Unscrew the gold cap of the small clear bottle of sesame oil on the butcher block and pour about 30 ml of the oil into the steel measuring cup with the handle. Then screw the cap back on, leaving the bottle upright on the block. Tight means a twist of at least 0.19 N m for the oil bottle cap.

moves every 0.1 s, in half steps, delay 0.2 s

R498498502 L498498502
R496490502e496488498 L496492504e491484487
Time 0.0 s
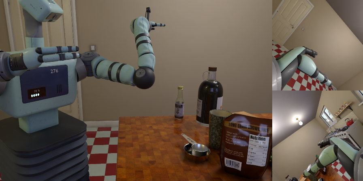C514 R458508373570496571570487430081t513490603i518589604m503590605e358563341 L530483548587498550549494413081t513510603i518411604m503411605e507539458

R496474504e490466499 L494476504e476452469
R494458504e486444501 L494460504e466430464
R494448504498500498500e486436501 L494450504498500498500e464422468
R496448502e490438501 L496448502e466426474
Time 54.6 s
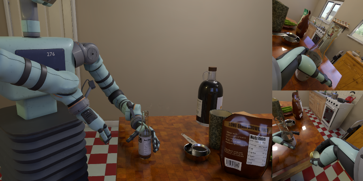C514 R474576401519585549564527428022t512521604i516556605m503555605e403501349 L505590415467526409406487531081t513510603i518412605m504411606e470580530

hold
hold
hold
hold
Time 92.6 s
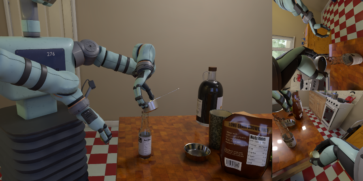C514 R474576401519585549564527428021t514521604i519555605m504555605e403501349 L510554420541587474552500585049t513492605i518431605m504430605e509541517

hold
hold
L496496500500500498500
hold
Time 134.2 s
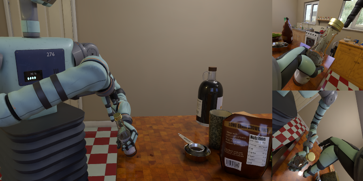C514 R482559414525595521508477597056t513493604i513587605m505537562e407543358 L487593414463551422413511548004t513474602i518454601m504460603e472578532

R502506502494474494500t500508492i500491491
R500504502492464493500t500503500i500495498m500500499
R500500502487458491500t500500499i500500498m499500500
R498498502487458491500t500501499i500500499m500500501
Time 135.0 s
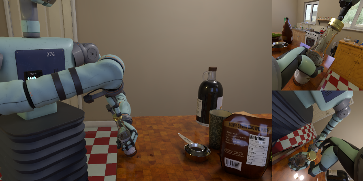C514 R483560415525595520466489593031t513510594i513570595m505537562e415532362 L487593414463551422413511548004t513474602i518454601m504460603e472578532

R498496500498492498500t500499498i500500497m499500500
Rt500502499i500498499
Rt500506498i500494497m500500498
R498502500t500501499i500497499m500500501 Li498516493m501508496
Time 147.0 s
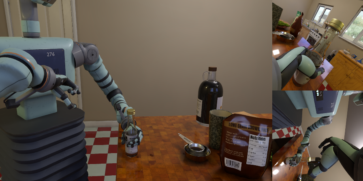C514 R456544395557576531492468594038t513505595i513574596m506536562e373550346 L492591417461523411408497539010t511478602i517451602m504459601e467579536

Lt501522502i500470502m500476503
Lt501522501i500473501m500478502
Lt501518500i500481500m500478501
Lt500513499i500490499m500478500
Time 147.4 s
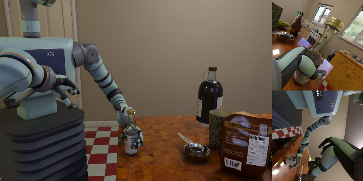C514 R456544395557576531492468594038t513505595i513574596m506536562e373550346 L492591417461523411408497539043t512490604i517431605m504438604e467579536

Lt500507499
hold
L498498500
hold
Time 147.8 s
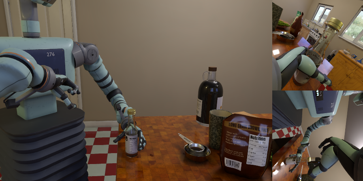C514 R456544395557576531492468594038t513505595i513574596m506536562e373550346 L492591417461522411408497539081t512510603i517412604m504413605e467579536

hold
hold
hold
hold
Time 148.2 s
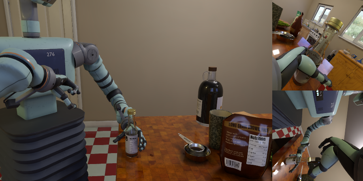C514 R456544395557576531492468594038t513505595i513574596m506536562e373550346 L492591417461522411408497539081t512510603i517411604m504410605e467579536

hold
hold
hold
hold
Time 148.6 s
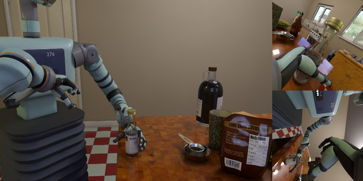C514 R456544395557576531492468594038t513505595i513574596m506536562e373550346 L492591417461522411408497539081t512510603i517411604m504410605e467579536

hold
hold
hold
hold
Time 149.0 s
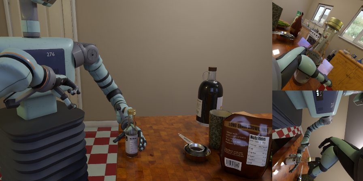C514 R456544395557576531492468594038t513505595i513574596m506536562e373550346 L492591417461522411408497539081t512510603i517411604m504410605e467579536

hold
hold
hold
hold
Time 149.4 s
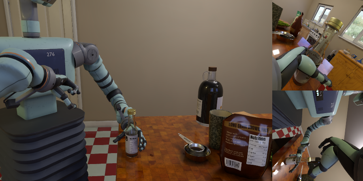C514 R456544395557576531492468594038t513505595i513574596m506536562e373550346 L492591417461522411408497539081t512510603i517411604m504410605e467579536

hold
hold
hold
hold
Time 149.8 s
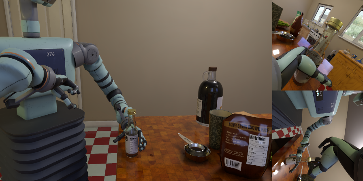C514 R456544395557576531492468594038t513505595i513574596m506536562e373550346 L492591417461522411408497539081t512510603i517411604m504410605e467579536

L498496504
L500490508
L505480514
L510466525
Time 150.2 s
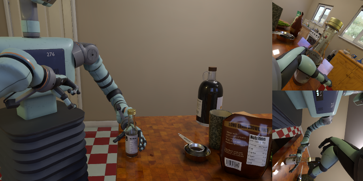C514 R456544395557576531492468594038t513505595i513574596m506536562e373550346 L492591417461522411408497539081t512510603i517411604m504410605e467579536

L512456533
L514450537498500500500
L521448541498496500500
L533452544500488500500
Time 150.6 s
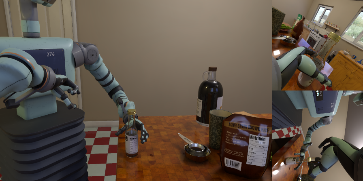C514 R456544395557576531492468594038t513505595i513574596m506536562e373550346 L494585422461523411408497539081t513510603i517411604m504410605e470575541

L547460543500480498500
L557474541498472498500
L560486538498466500500
L556492533500468500500
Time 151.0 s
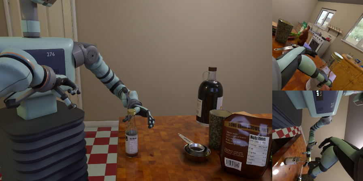C514 R456544395557576531492468594038t512505595i513574596m506536562e373550346 L504574432471523407404498529081t513510603i517411604m504410605e467571548

L544492525500472500500
L529494518500480500500
L517496511500490500500
hold
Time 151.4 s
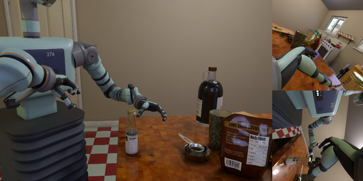C514 R456544395557576531492468594038t513505595i513574596m506536562e373550346 L516573439492522403400497508081t513510603i517411604m504410605e459577545

L500496500
hold
hold
hold
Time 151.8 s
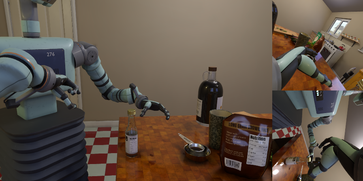C514 R456544395557576531492468594038t513505595i513574596m506536562e373550346 L518573440494523403400497505081t513510603i517411604m504410605e458577545

L498498500500498500500
hold
hold
L498496502
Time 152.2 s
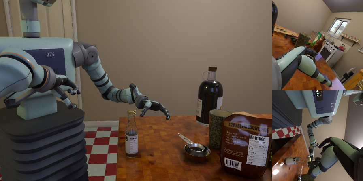C514 R456544395557576531492468594038t513505595i513574596m506536562e373550346 L518573440495522403400497505081t513510603i517411604m504410605e458578544

hold
hold
hold
hold
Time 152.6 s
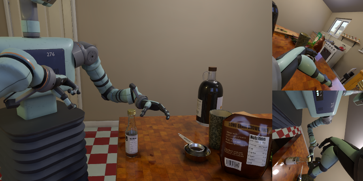C514 R456544395557576531492468594038t513505595i513574596m506536562e373550346 L518573440495522403400497504081t513510603i517411604m504410605e458578544

hold
hold
hold
hold
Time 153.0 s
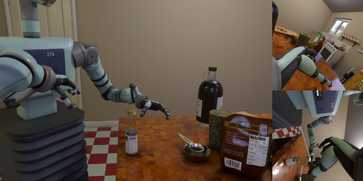C514 R456544395557576531492468594038t513505595i513574596m506536562e373550346 L518573440495522403400497504081t513510603i517411604m504410605e458578544

hold
hold
hold
hold
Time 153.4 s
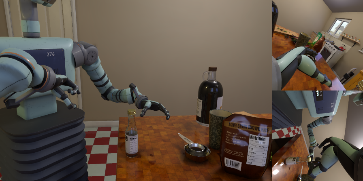C514 R456544395557576531492468594038t513505595i513574596m506536562e373550346 L518573440495522403400497504081t513510603i517411604m504410605e458578544

done
